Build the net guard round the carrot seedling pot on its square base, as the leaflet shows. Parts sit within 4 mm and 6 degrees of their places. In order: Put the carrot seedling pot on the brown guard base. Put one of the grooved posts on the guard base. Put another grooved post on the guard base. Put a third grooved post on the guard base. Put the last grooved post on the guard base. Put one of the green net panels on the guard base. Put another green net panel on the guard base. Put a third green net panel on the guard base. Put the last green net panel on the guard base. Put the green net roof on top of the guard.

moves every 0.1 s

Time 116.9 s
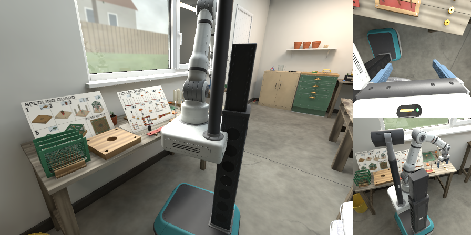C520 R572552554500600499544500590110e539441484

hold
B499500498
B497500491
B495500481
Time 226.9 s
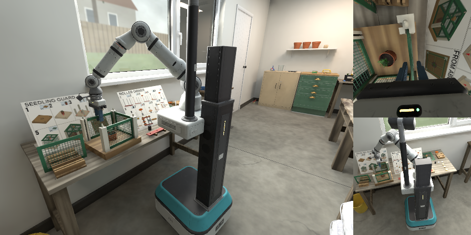C520 R386588480500600500420500560024e454466493

R501483500
R500474500
R500471497
R499476484
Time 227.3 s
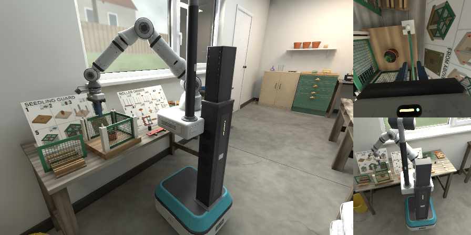C520 R387578479500600500420500560024e458462494

R498485469500501500500
R496495452500502500500
R495502441500504500500
R491506435500504500500
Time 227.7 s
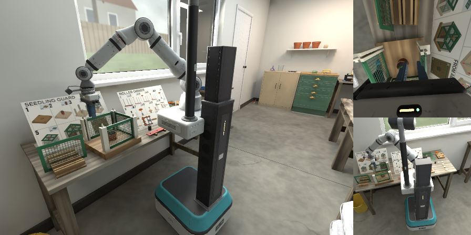C520 R386576459500600500422500563024e459464485

R486508434500504500500
R481508436499504500500
R478508438499505500500
R477507443499504500500
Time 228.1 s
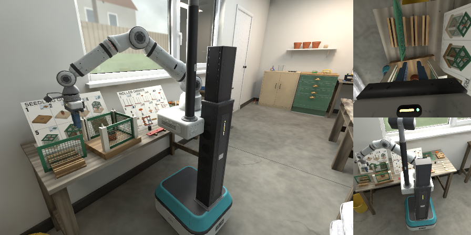C520 R378579432500600500427500568024e453476471

R478507449500504500500
R481505459
R484504469
R489502480499501501500
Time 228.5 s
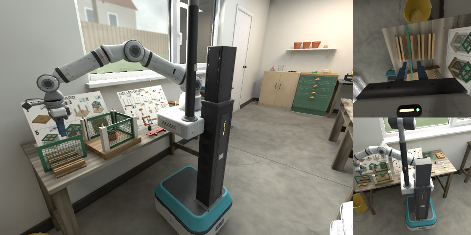C520 R372581416500600501428500570024e448491462

R493502487
hold
R499500498
hold
hold
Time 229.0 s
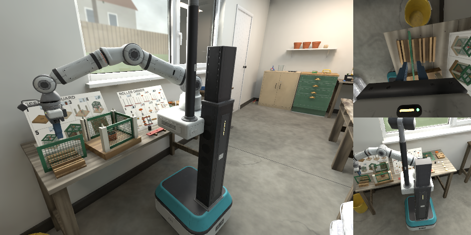C520 R371582414500600500429500570024e447494460

hold
R500507501
R501515501
R501525500
R500529500500499500500
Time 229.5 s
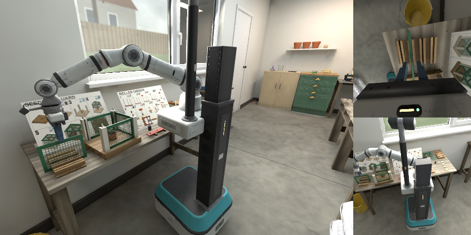C520 R371587414500600500429500570024e446496459

R500525500
R500516500500500500476
R500507500
hold
